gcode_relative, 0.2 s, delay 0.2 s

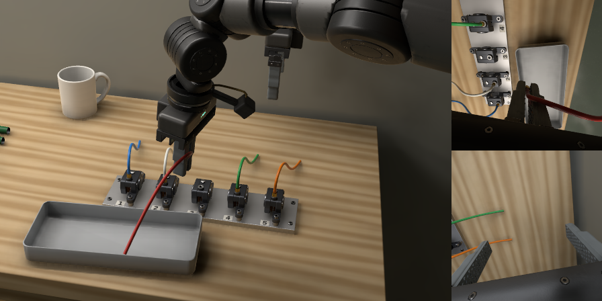R 579 -257 151, 0 0 -100, 0 -100 0, 110. L 695 83 156, 9 -4 -99, 24 97 -2, 7. Camera 507 918 753, 12 -82 -55, -99 -17 4

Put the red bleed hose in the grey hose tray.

T2 G91 G1 X0.7 Y3.3 Z-22.7 A1.2 B-0.4 C-10.5 S0.0
